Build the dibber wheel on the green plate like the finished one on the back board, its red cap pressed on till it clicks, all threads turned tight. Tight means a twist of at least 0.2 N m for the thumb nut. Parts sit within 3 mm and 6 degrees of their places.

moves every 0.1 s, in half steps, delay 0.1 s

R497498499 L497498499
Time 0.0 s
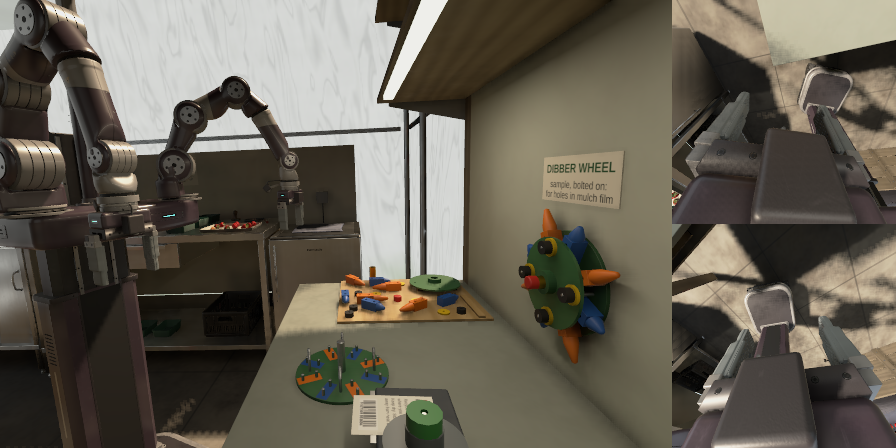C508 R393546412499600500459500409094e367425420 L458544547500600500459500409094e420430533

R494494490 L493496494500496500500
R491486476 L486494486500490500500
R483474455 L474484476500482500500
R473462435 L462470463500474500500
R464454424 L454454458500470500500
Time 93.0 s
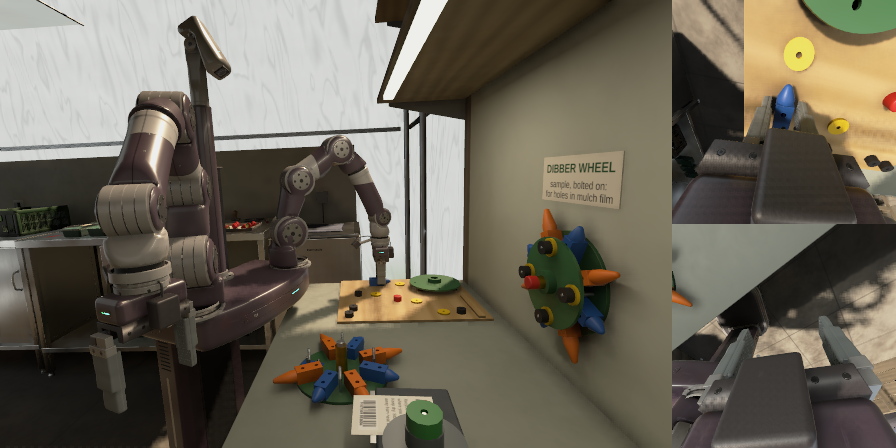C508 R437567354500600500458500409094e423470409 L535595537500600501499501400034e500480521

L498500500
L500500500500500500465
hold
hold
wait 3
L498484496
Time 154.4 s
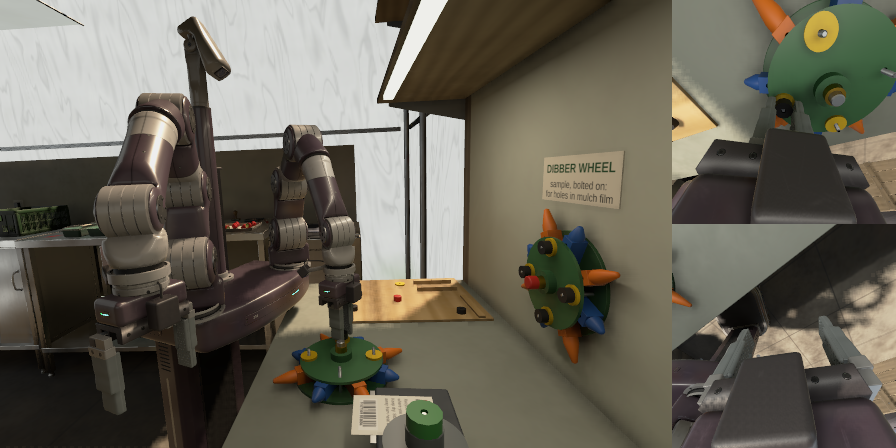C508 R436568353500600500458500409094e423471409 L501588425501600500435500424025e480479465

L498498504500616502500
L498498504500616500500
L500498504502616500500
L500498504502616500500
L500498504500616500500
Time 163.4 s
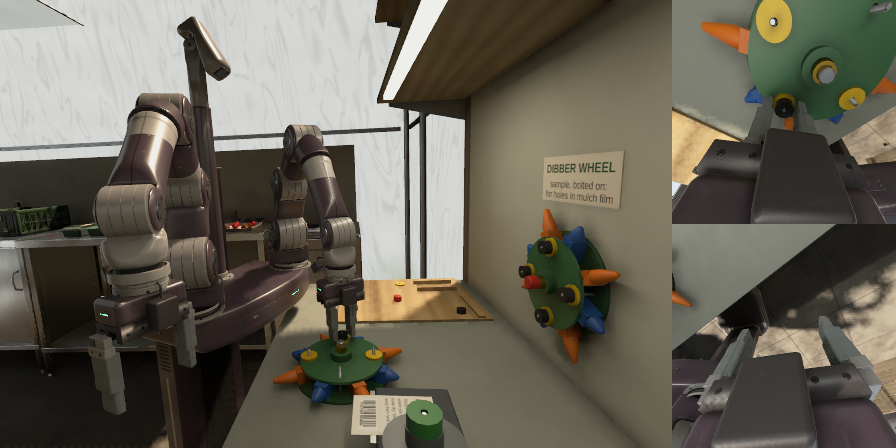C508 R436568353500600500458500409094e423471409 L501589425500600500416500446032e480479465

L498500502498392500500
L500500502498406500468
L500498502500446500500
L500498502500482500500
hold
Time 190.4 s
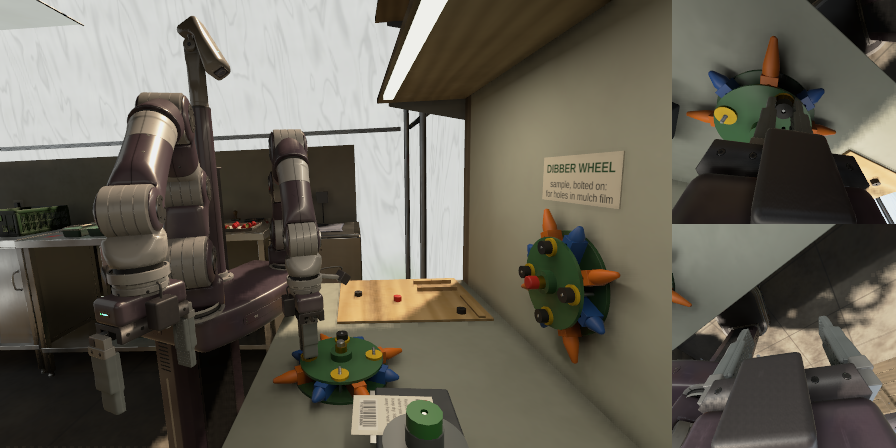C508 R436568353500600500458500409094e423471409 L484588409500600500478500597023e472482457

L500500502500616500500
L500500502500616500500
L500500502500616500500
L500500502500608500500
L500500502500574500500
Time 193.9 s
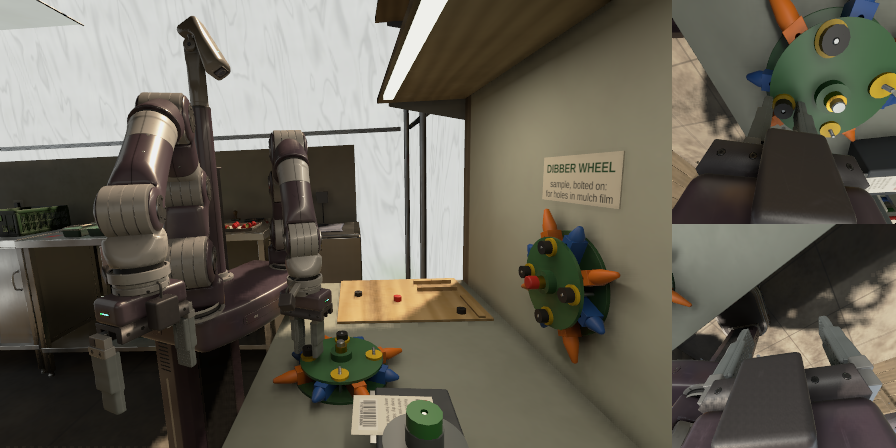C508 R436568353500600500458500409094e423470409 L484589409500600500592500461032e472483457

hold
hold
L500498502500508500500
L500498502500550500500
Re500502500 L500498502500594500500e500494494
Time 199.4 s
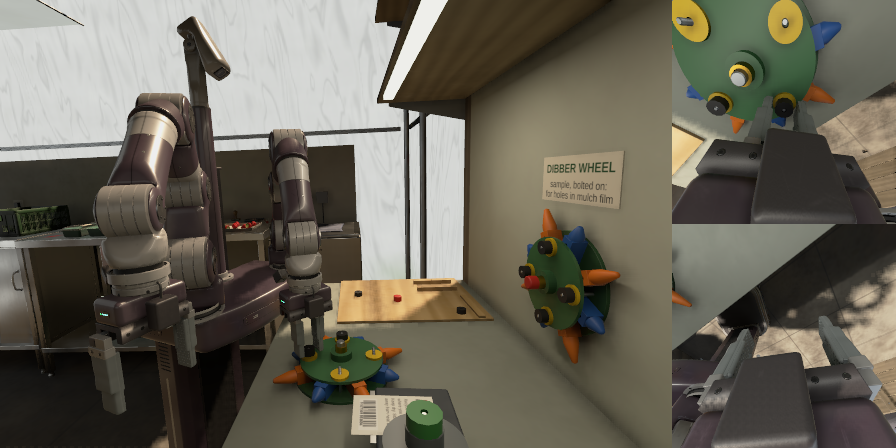C508 R436568353500600500458500409094e423471409 L484588409501600500423500437032e471482457

L500500502500384500500
L500500502500384500500
L500498502500384500500
L500498502500384500500
L500498502500382500500
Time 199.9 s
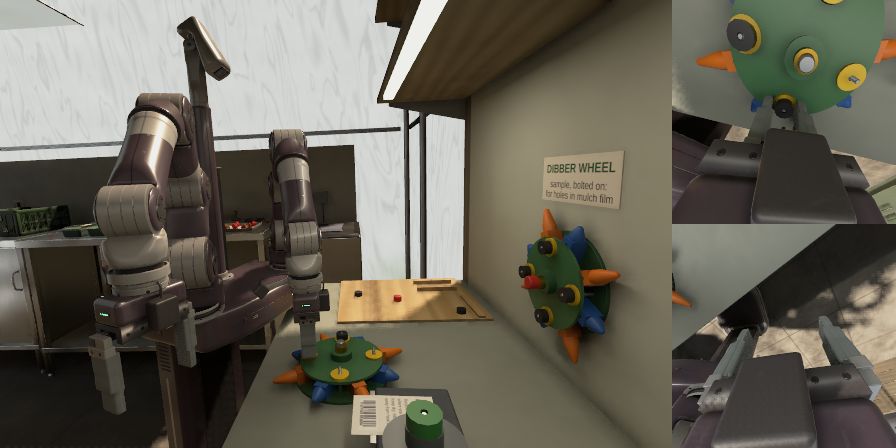C508 R436568353500600500458500409094e423471409 L484588409500600500511500401032e472482457

L500498500500384498500
L498498500498390498500
L498498502498416500500
L500498502500446500468
L500498502500474500500
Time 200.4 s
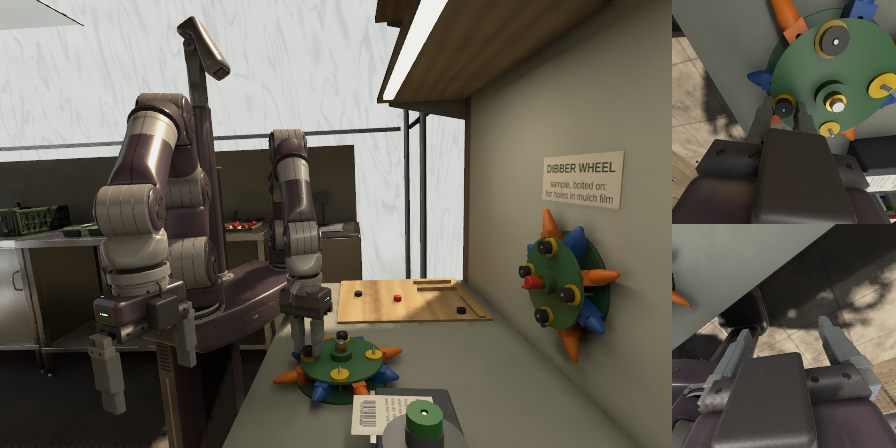C508 R436568353500600500458500409094e423471409 L484588409500600500590500457032e472482457

hold
hold
L500498502500510500500
L500498502500550500500
L500498502500594500500
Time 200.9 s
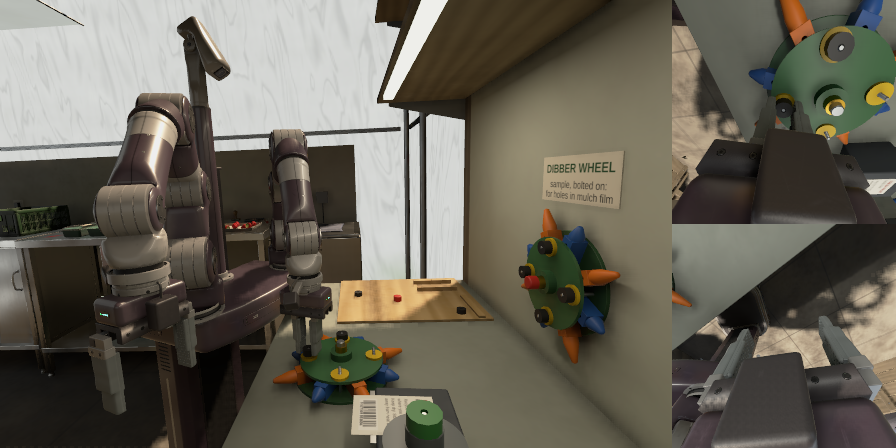C508 R436568353500600500458500409094e423471409 L484588409500600500592500460024e472482457

L500498502500612500500
L500498502500614500500
L500498502500618500500
L500498502500616500500
L500498502500616500500
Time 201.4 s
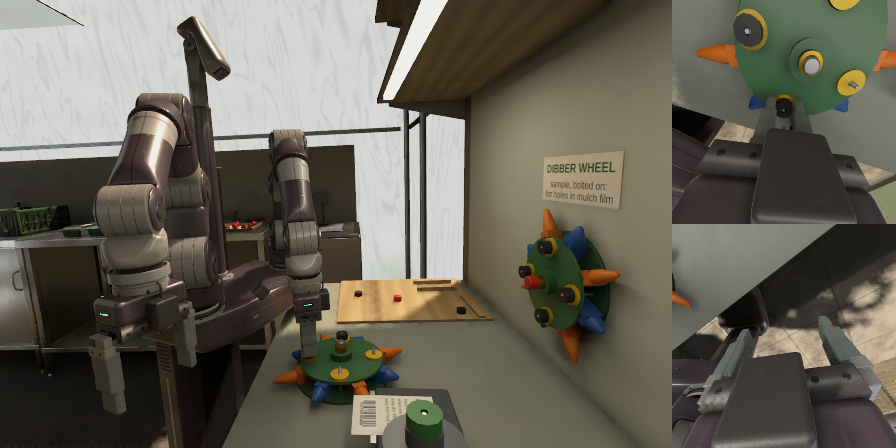C508 R436568353500600500458500409094e423471409 L484588409501600500509500400024e471482457

L500498502500616500500
L500498504500616500500
L500498504502616500500
L500498504502616500500
L500498504500616500500
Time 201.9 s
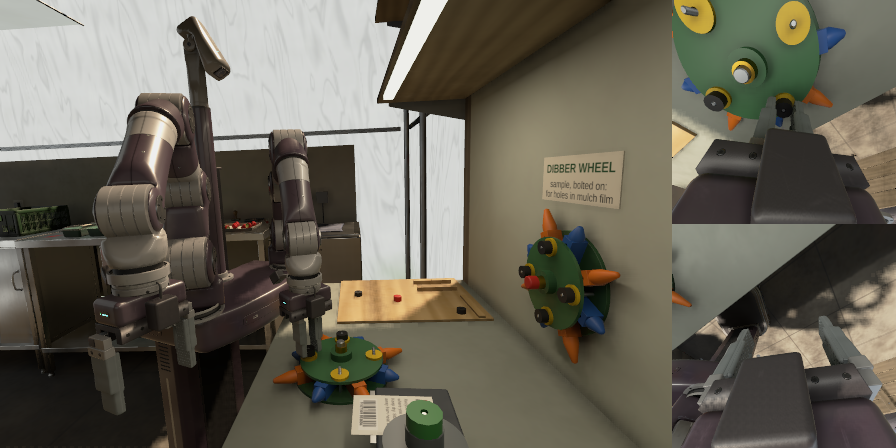C508 R436568353500600500458500409094e423471409 L484588409501600500421500439024e471482457

L500498504500616500500
Re500500500 L500498504502616500500e502496494
L500498504502616500500
L500498502500616500500
L500498502500616500500
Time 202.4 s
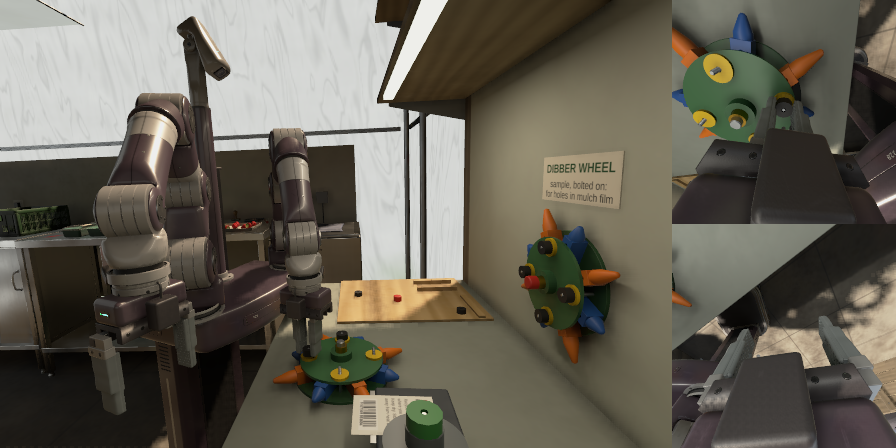C508 R436568353500600500458500409094e423471409 L484588409501600500415501553023e472482457

L500498502500616500500
L500498502500616500500
L500498502500618500500
L500498502500616500500
L500498502500616500500
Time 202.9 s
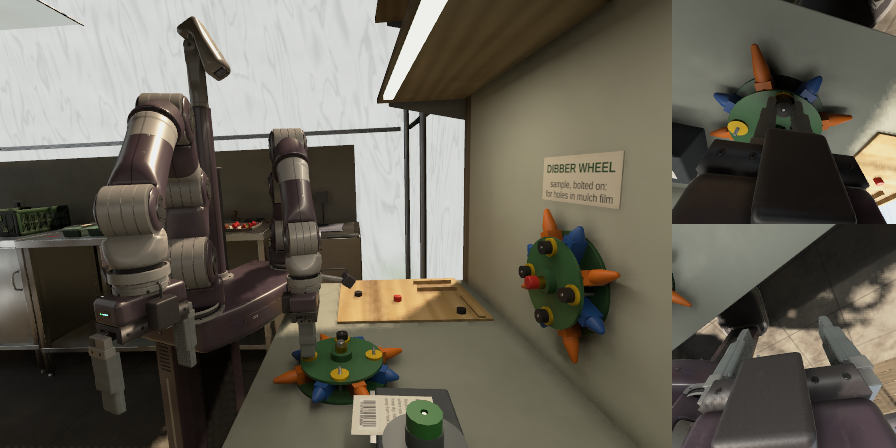C508 R436568353500600500458500409094e423471409 L484588409500600499511500599023e472482457

L500498502500616500500
L500498504500612500500
L500498504500586500500
L500496504500554500500
L500496504500526500500
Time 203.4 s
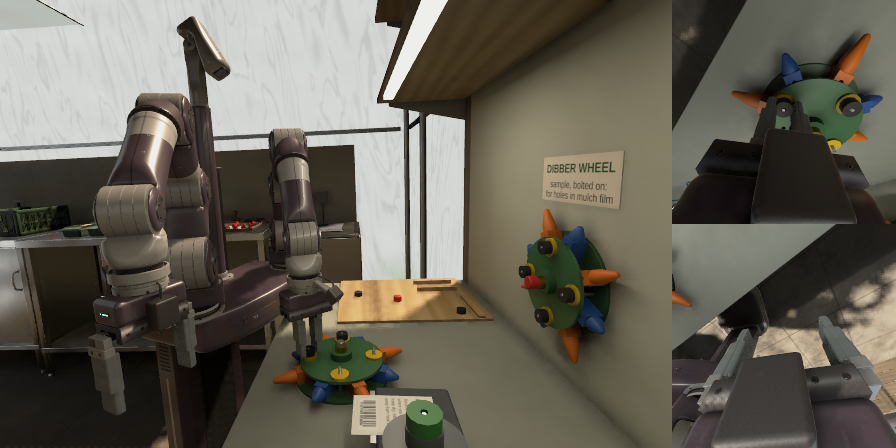C508 R436568353500600500458500409094e423471409 L484588409500600499587500549023e472482457

hold
hold
L500498502502450500510
L500498502502400500509
L500498502500384500500
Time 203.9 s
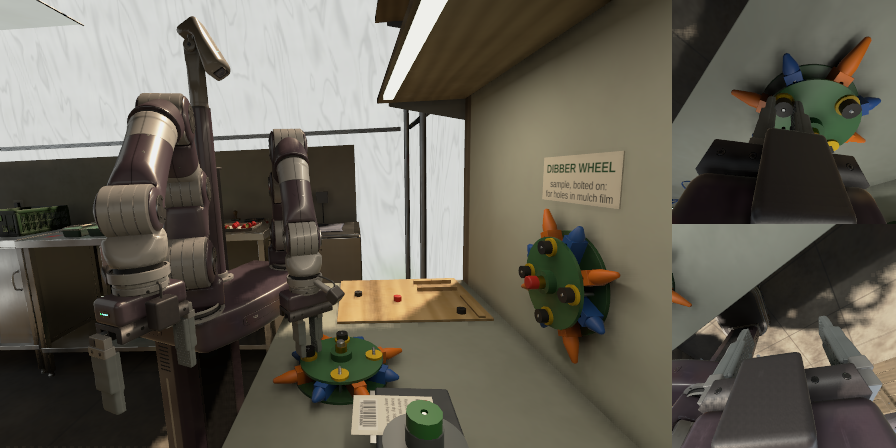C508 R436568353500600500458500409094e423471409 L484588409500600500576500565033e472482457

L500498502500384498500
L500498502500384498500
L500498502500384500500
L500500502500384500500
L500500502500384500500
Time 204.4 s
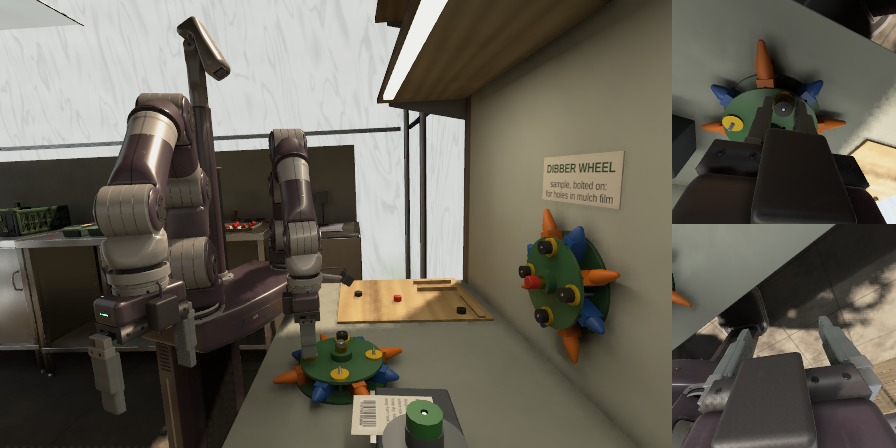C508 R436568353500600500458500409094e423471409 L484588409500600500476500597032e472482457

L500498502500384500500
L500498502500384498500
L500498502500382498500
L500498502500384500500
L500500502500386500500
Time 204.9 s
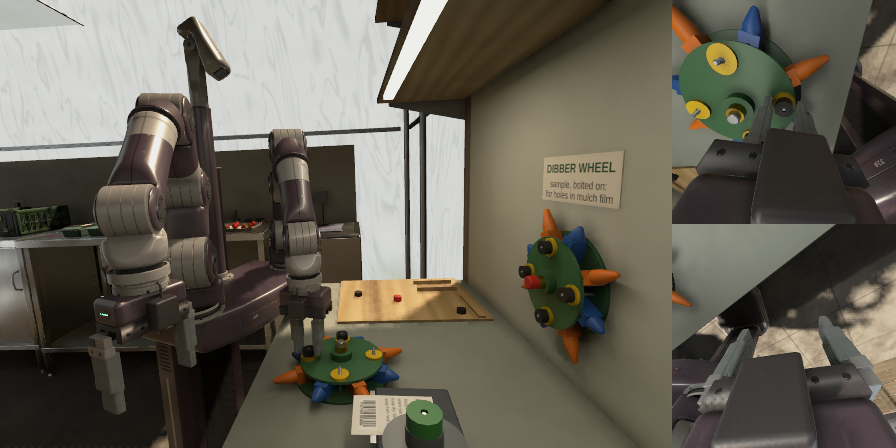C508 R436568353500600500458500409094e423471409 L484588409501600500402501521032e471482457

L500500502500384500500
L500498502498382500500
L500498502498384500500
L498500502500384500500
L498500502500384500500
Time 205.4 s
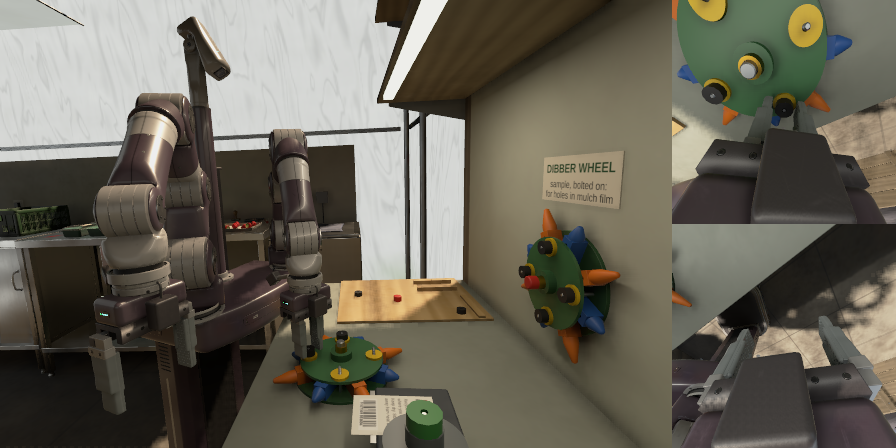C508 R436568353500600500458500409094e423471409 L484588409500600500438500422032e472482457

L500500502500384500500
L500498502500384500500
L500498502500384500500
L500498502500384500500
L500500502500384498500
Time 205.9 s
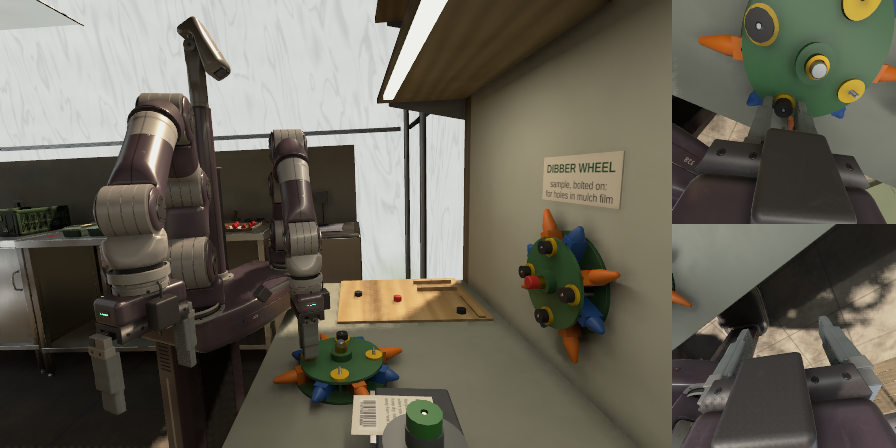C508 R436568353500600500458500409094e423471409 L484588409500600500543500410032e472482457

L500500502500390498500
L500498502498416500500
L500498502498446500468
L500498502500474500500
hold
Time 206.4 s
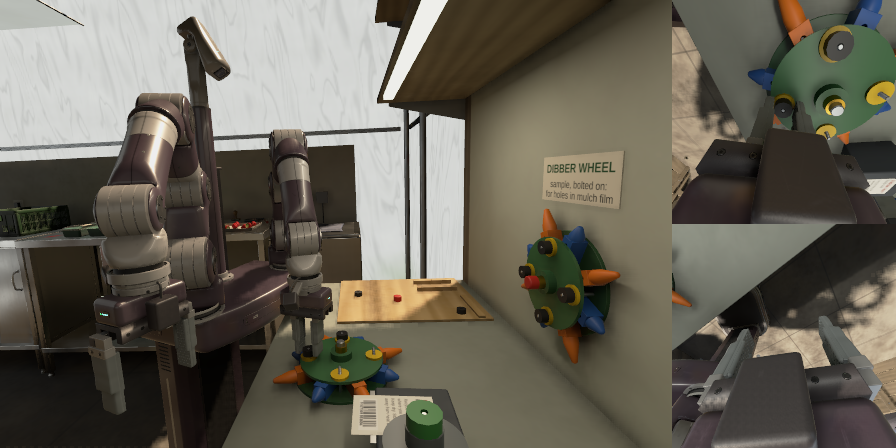C508 R436568353500600500458500409094e423471409 L484588409500600500594500466024e472482457

hold
L500498502500508500500
L500498502500550500500
L500498502500594500500
L500498502500612500500
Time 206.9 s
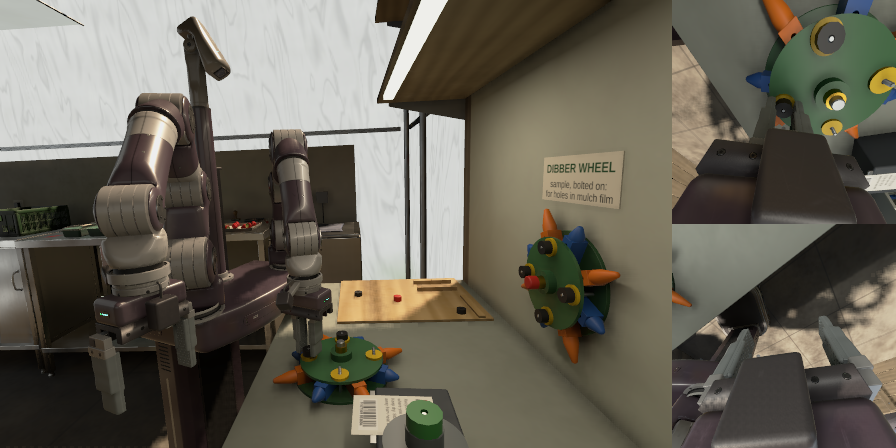C508 R436568353500600500458500409094e423471409 L484588409500600500582500443024e472482457

L500498502500616500500
L500498502500616500500
L500498502500616500500
L500498502500616500500
L500498502500616502500
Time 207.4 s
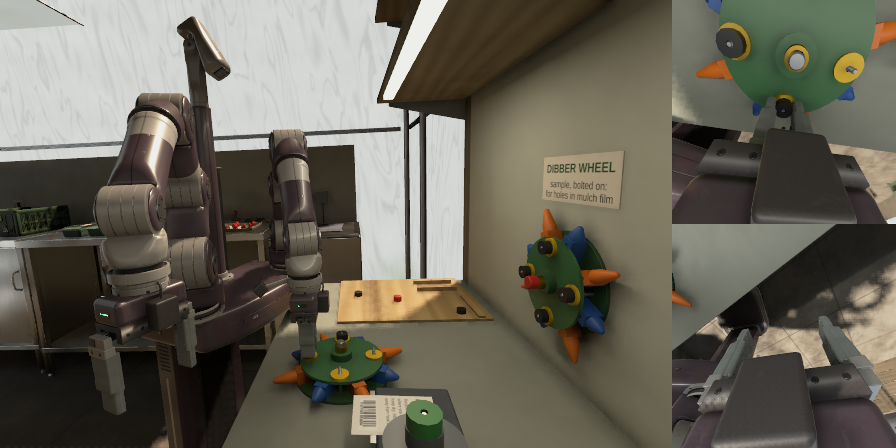C508 R436568353500600500458500409094e423471409 L484588409501600500486500401024e471483457

L500498504500618502500
L500498504500616500500
L500498504500616500500
L500498504500616500500
L500498504500616500500
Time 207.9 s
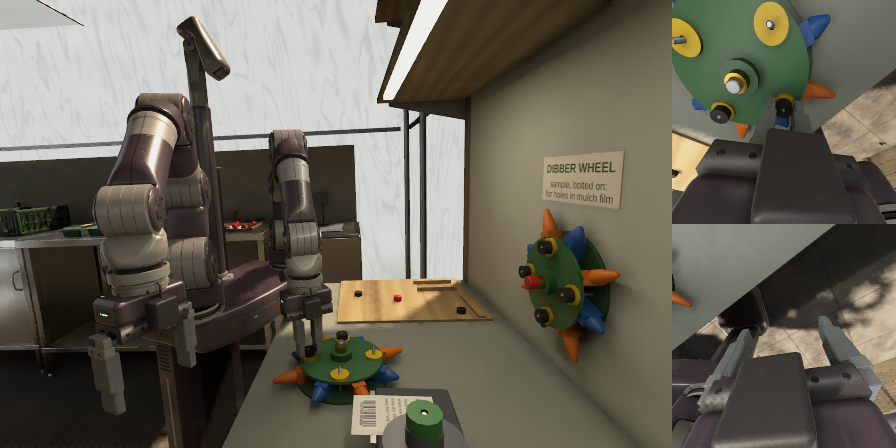C508 R436568353500600500458500409094e423471409 L484588409500600500405500468024e472483457

L500498504500616500500
L500498504500616500500
Re500500500 L500498504500616500500e500494494
L502498504500618498500
L502498504500616498500
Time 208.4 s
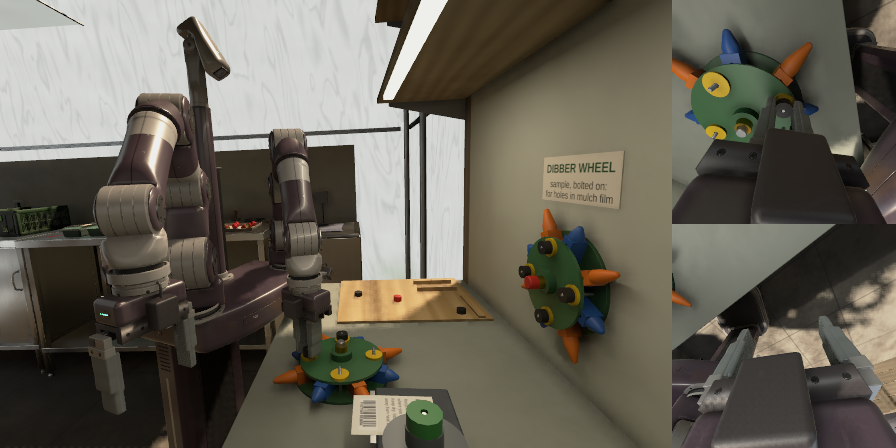C508 R436568353500600500458500409094e423471409 L484588409500600499430500571024e472482457

L502498504500616500500
L502498504500618500500
L502498504500616498500
L502498502500616498500
L502498502500616500500
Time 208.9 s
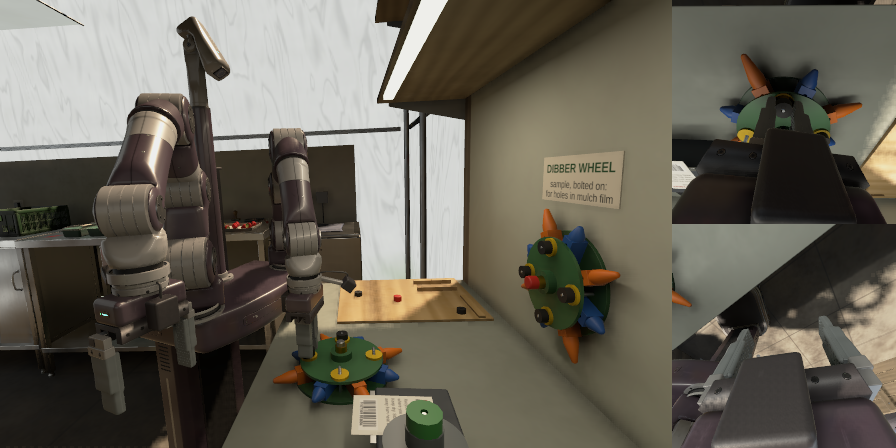C508 R436568353500600500458500409094e423471409 L484588409500600500533500595024e472482456

L502498502500610500500
L502498502500582500500
L502498502500550500500
L502498502500524500500
hold
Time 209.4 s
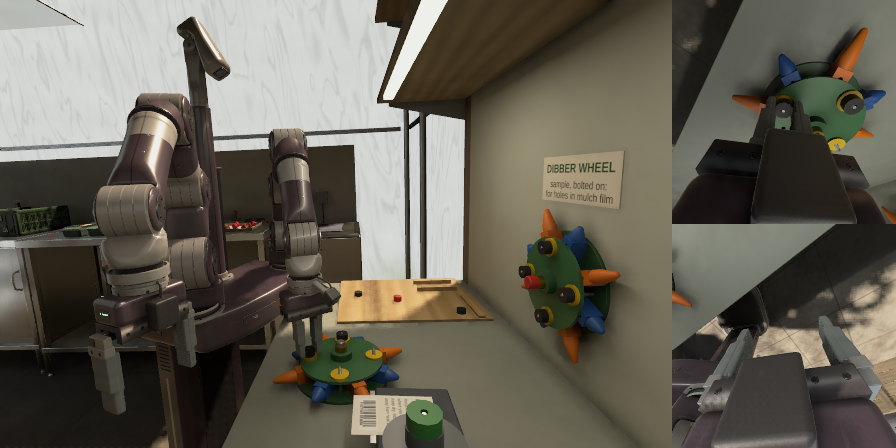C508 R436568353500600500458500409094e423471409 L484588409500600500589500546024e472482456

hold
L502498502500450500510
L502498502500400498508
L502498502500384498500
L502498502498382500500
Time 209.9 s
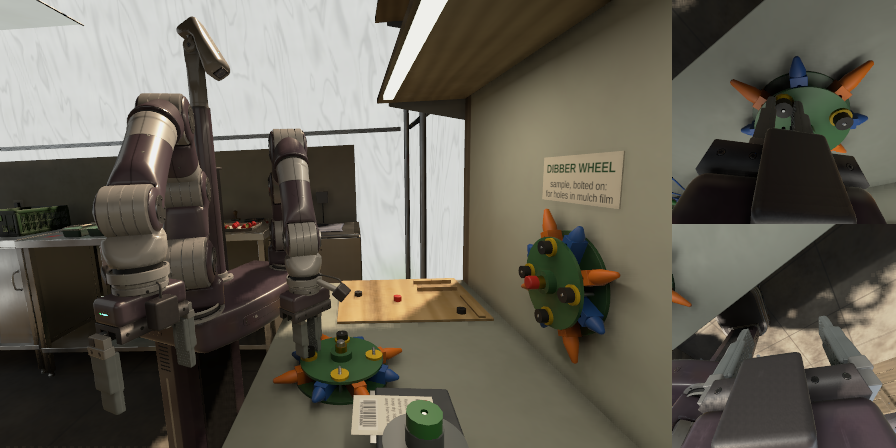C508 R436568353500600500458500409094e423471409 L484588409500600500560500580024e472482456

L502498502500382500500
L500500502500382500500
L498500502500384498500
L498498502500384498500
L500498502500384500500
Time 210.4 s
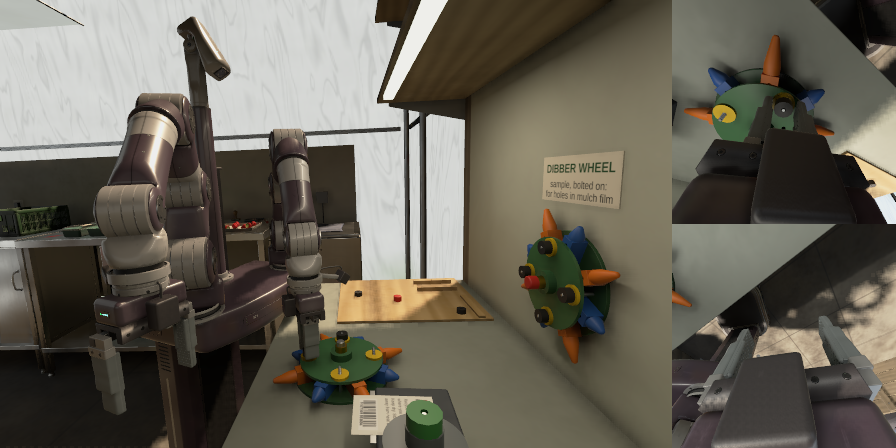C508 R436568353500600500458500409094e423471409 L484588409501600500454501589032e472482457

L500500502500384500500
L500500502500382500500
L500500502500384500500
L500498502500384500500
L500498502500384500500
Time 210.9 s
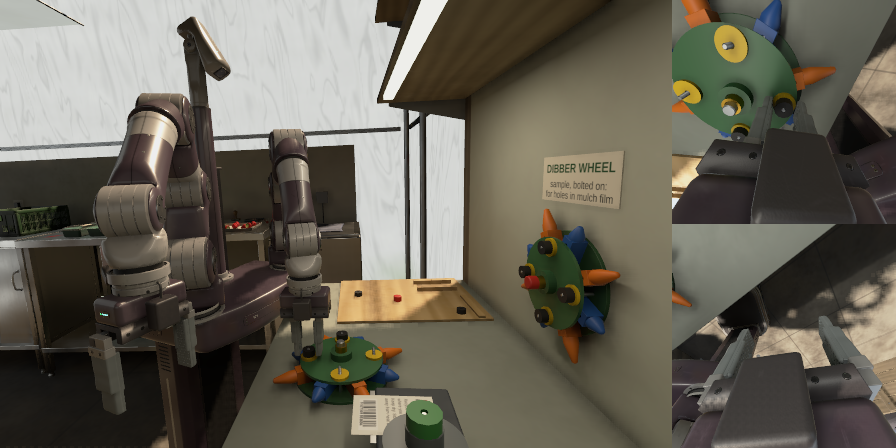C508 R436568353500600500458500409094e423471409 L484588409501600500400501508032e472482456

L500500502500384500500
L500500502500384500500
L500498502498384500500
L500498502498392498500
L500498502500422500500
